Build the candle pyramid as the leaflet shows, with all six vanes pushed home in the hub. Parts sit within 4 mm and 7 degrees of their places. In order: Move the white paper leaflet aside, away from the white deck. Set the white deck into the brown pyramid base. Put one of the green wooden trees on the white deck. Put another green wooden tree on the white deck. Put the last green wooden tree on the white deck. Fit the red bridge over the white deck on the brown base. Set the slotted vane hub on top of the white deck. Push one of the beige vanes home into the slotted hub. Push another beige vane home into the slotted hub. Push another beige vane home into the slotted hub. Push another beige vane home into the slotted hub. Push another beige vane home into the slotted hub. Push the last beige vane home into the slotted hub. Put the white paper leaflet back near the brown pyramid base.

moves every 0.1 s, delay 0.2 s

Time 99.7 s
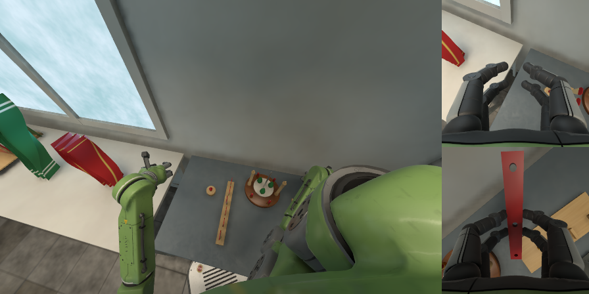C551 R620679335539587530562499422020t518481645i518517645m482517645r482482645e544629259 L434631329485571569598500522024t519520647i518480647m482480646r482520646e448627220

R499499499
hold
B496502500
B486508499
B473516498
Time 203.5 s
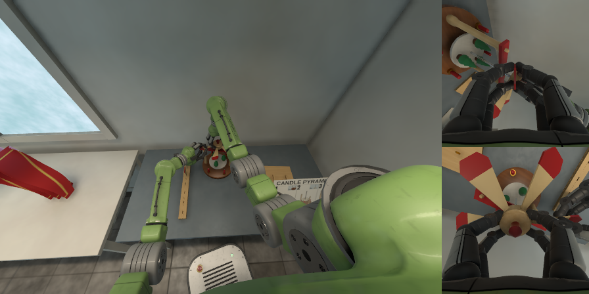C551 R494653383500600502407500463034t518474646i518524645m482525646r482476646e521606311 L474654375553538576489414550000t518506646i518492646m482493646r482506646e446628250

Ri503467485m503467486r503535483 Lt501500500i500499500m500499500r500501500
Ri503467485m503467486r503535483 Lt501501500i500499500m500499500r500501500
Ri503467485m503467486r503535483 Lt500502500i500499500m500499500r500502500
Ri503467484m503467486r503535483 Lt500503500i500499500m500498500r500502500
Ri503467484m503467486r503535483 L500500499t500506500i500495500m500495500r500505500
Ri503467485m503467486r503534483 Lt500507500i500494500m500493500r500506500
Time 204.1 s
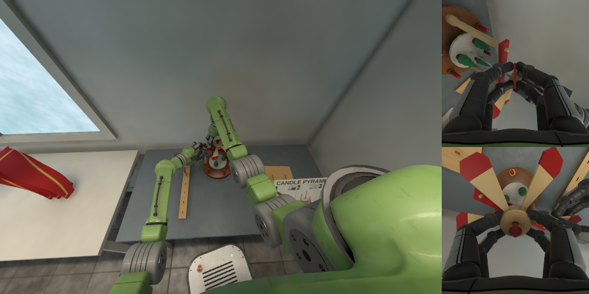C551 R494653383500600501407500463034t518474645i518524645m482525646r482476646e521606311 L474654375553538576489414550002t519507647i518490647m482491646r482508646e446628250

Ri503467485m503467486r503535483 Lt499506500i500496500m500495500
Ri503467485m503467486r503535483 Li500498500
Ri503467484m503467486r503534483
Ri503467485m503467486r503534483
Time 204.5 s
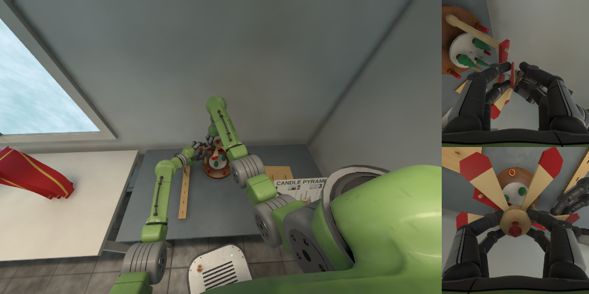C551 R494653383500600501407500463034t518474645i518524645m482525646r482476646e521606311 L474654375553538576489414550013t519514647i518485647m482485646r482514646e446628250

Ri503467485m503467486r503534483
Ri503467485m503467486r503535483
Ri503467484m503467486r503534483 Lr500501501
Ri503467484m503467486r503534483 L499499498
Ri503467485m503467486r502534483 L492498495
Ri503467485m503467486r502535483 L483497491t500502500i500497500m500498500r500502500
Ri503467485m503467486r502535483 L476497488501501504500t500504500i500495500m500495500r500504500
Ri502467484m503467486r502535483 L474499486501502508500
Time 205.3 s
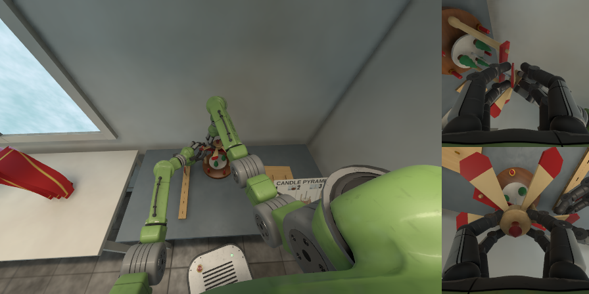C551 R494653383500600501407500463034t518474645i518524645m482525646r482476646e521606311 L472654374553538576489414550015t518516647i518485647m482484646r482516647e446628250

Ri502467485m503467486r502534483 L474502485502504518500
R500499499500499500500i502467485m503467486r502534483 L476506483504506528500t500501500
R501499499500490500500i502467485m503467486r502534483 L480508483504508533500
R501499498500479500500i502467484m503467486r502534483 L483509485503510534500
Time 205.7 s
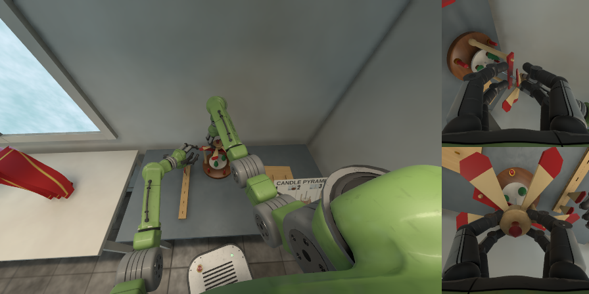C551 R494653383500600501407500463034t518474645i518524645m482525646r482476646e521606311 L461654369549545575508412548024t518520647i518480647m482480646r482520647e444628246

R501499498500472500500i502467484m503467486r502534483 L486509486502511535500
R501499499500469500500i502467485m503467486r502534483 L488510487501512534500
R500499499500468500500i502467485m503467486r502535483 L489510487500513533500
R500499499500468500500i502467484m503467486r502535483 L489511488499514533500
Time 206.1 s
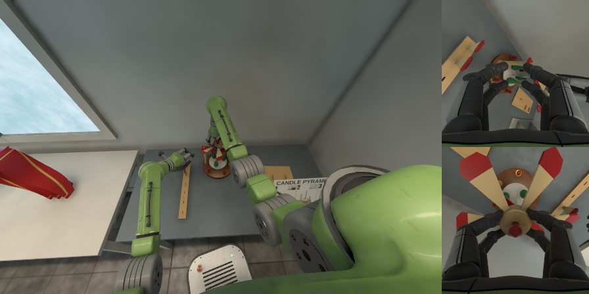C551 R494653383499600501423500437034t518474645i518524645m482525646r482476646e521607312 L454659362533562571555426539024t518520647i518480647m482480646r482520647e445628242

R500499498500468500500i502467484m503467486r502534483 L489513489497515533500
R501499498500469500500i502467485m502467486r502534483 L489515489496516532500
R501499499500472500500i502467485m502467486r502534483 L490520491495516531500
R501499499500477500500i502467485m502467486r502535483 L490525494495515529500
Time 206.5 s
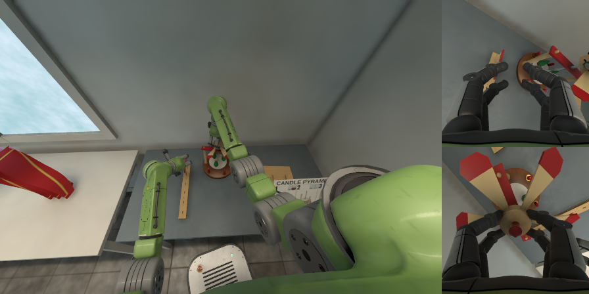C551 R494653383499600500460500408034t518474645i518524645m482525646r482476646e521608312 L448665358514575564589462525024t518520647i518480647m482480646r482520647e446628241

R500499499500486500500i502467484m502467486r502534483 L492525498495512521500
Ri502467484m502467486r502534483 L496521500497507512500
Ri502467485m502467486r502534483 L498513501
Ri502467485m502467486r502535483 L499508500
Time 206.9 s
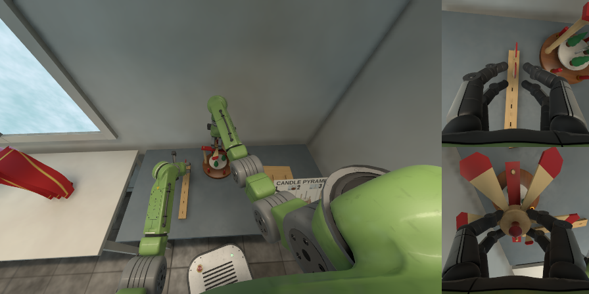C551 R494653383499600500486499401034t518474645i518524645m482525646r482476646e521609313 L444675356498582558600498507024t518520647i518480647m482480646r482520647e447629242

Ri502467484m502467486r502535483 L500502500500500500500
Ri502467484m502467486r502534483
Ri502467485m502467486r502534483
Ri502467485m502467486r502534483
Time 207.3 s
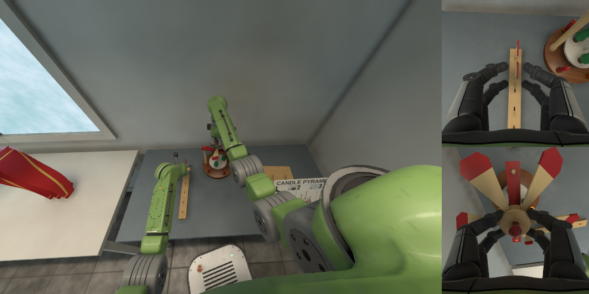C551 R494653383499600500486499401034t518474645i518524645m482525646r482476646e521609313 L444678356496582557600500506024t518520647i518480647m482480646r482520647e448629243

Ri502467484m502467486r502535483
Ri502467484m502467486r502534483
Ri502467484m502467486r502534483
Ri502467485m502467486r502534483
Ri502467485m502467486r502535483 L500500499t500498500i500503500m500501500r500497500
Ri502467484m502467486r502535483 L500508502t500496500i500504500m500504500r500496500
Ri502467484m502467486r502534483 L500516505
Ri502467485m502467486r502534483 L499521506t500496499i500506498m500505499r500494498
Ri502467485m502467486r502534483 L499520507t500499500i500501500m500501500r500499500
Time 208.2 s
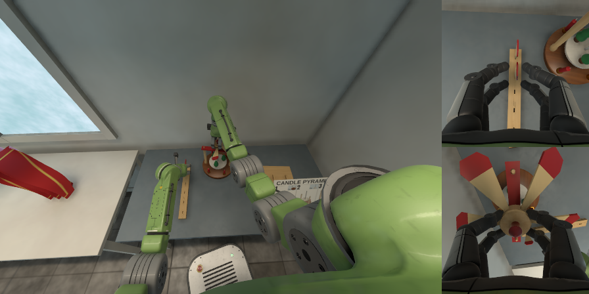C551 R494653383499600500486499401034t518474645i518524645m482525646r482476646e521609313 L444680357497582557600500506019t518517647i518482647m482481646r482517647e448630244

Ri502467484m502467486r502535483 L500518505m500501500
Ri502467484m502467486r502534483 L500513504m500500501
Ri502467485m502467486r502534483 L500507502r500501500
Ri502467485m502467486r502534483 L500504500
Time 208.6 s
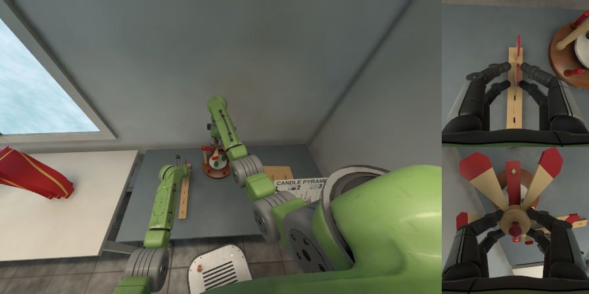C551 R494653383499600500486499401034t518474645i518524645m482525646r482476646e521609312 L443688360497582557600500506015t518516646i518485647m482484646r482515647e447631247

Ri502467484m502467486r502535483 L500501500
Ri502467484m502467486r502534483
Ri502467484m502467486r502534483
Ri502467485m502467486r502534483
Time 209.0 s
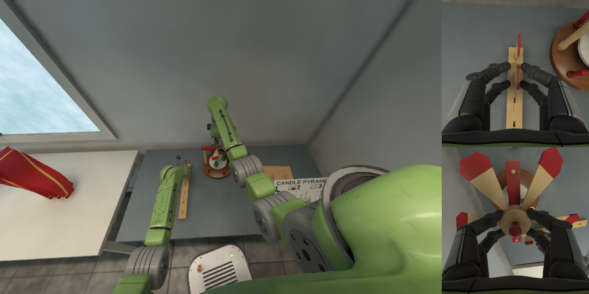C551 R494653383499600500486499401034t518474645i518524645m482525646r482476646e521609313 L443690361497582557600500506016t518516647i518484647m482484647r482516647e447631248

Ri502467485m502467486r502535483
Ri502467484m502467486r502535483
Ri502467484m502467486r502534483
Ri502467485m502467486r502534483
Ri502467485m502467486r502534483 Lt500498500i500502500m500502500r500498500
Ri502467484m502467486r502535483 Lt500497499i500505498m500506498r500495498
Ri502467484m502467486r502534483 Lt500499500i500502500m500502500r500498500
Ri502467484m502467486r502534483 L501499498t500495500i500505500m500505500r500496500
Ri502467485m502467486r502534483 Lt500496501r500497501
Ri502467485m502467486r502535483 Lt500496500i500504500m500505500r500496500
Ri502467484m502467486r502535483 Lt500495500i500505500m500505500r500495500
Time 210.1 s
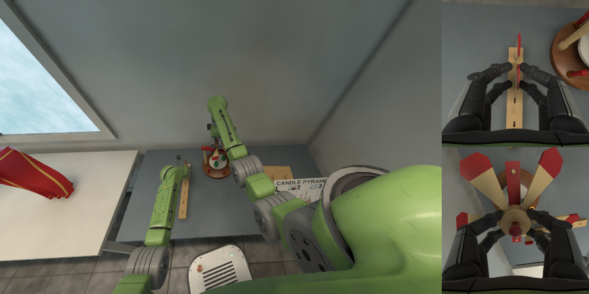C551 R494653383499600500486499401034t518474645i518524645m482525646r482476646e521609313 L443690361497582557600500506008t518512646i518488647m482488647r482512646e447631247

Ri502467484m502467486r502534483 Lt500495500i500505500m500505500r500495500
Ri502467485m502467486r502534483 Lt500495500i500505500m500505500r500495500
Ri502467485m502467486r502534483 Lt500497498i500505498m500505498r500496498
Ri502467484m502467486r502534483 Lt500492495i500513493m500513493r500488494
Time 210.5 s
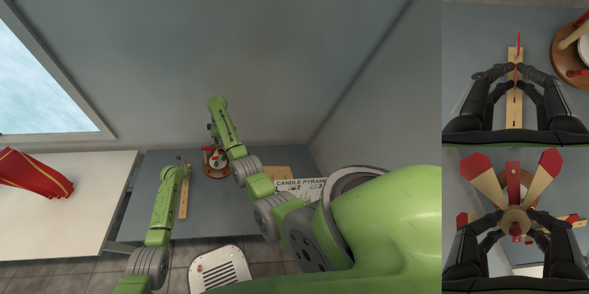C551 R494653383499600500486499401034t518474645i518524645m482525646r482476646e521609313 L443690361497582557600500506001t518508647i518491647m482492647r482509647e447631248

Ri502467484m502467486r502534483 Lt500487492i500521488m500520488r500481489
Ri502467484m502467486r502534483 Lt500486492i500521488m500521488r500479488
Ri502467485m502467486r502535483 L500498499i500520489m500520489r500480489
Ri502467485m502467486r502535483 L500490499
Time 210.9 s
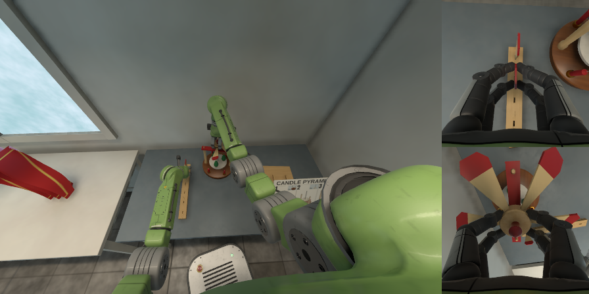C551 R494653383499600500486499401034t518474645i518524645m482525646r482476646e521609313 L443690361497582557600500506000t518507646i518493646m482494646r482507646e447631248

Ri502467485m502467486r502535483 L500480499
Ri502467484m502467486r502534483 L502472501502496493500
Ri502467484m502467486r502534483 L505469501504491484500
Ri502467484m502467486r502534483 L507468502505487477500
